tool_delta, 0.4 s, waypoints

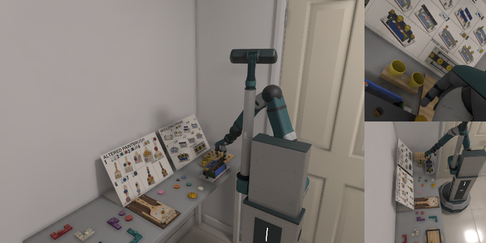R 231 785 1523, 0 100 0, -60 0 80, 25, tips 7 15 124, 15 68 125, 7 43 72. Base. Camera 870, -1 33 94, 100 3 0

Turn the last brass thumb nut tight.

R512471500500500497488t509511500i500500500m500500502 B500500500
